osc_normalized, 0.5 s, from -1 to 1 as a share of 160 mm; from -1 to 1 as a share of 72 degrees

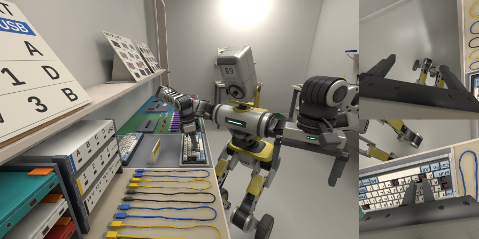R 346 -69 857, -16 18 -97, 73 68 0, 17. L 400 340 954, 0 0 -100, 19 -98 0, 110. Base. Camera 865 384 1239, -64 -68 -35, -72 69 -4

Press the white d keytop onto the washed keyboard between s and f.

[0.000, 0.000, -0.061, 0.000, 0.000, 0.007, 0.42, 0.000, 0.000, 0.000, 0.000, 0.000, 0.000, -1.00, 0.000, 0.000, 0.000]
